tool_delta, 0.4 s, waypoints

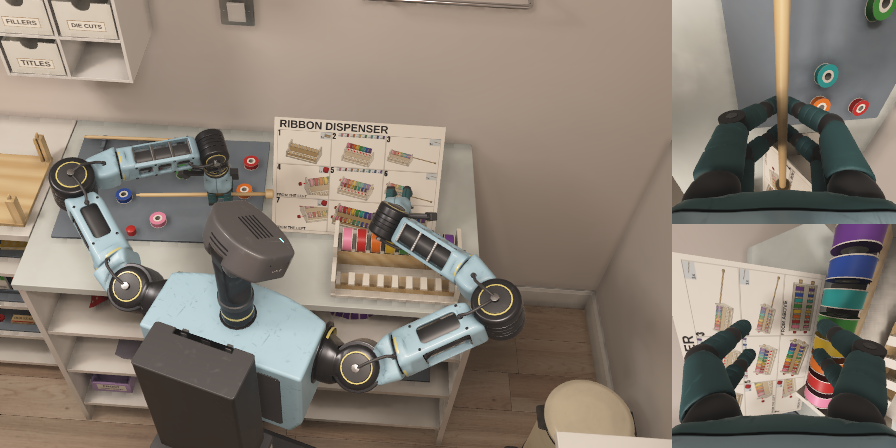R 186 1358 1157, 22 68 70, 5 71 -70, 67, tips 19 -42 131, 19 42 131, -19 42 131, -19 -42 131. L -250 1429 1260, -1 97 22, -3 -22 97, 0, tips 18 3 130, 19 -6 130, -19 -6 130, -19 3 131. Base. Camera 1544, 2 77 64, 100 -2 0

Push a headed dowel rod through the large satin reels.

R499499499502500500499t500500500i500500500m500500500r500500500 L339449464512500497501t500487493i500520489m500520489r500480488 B500500500
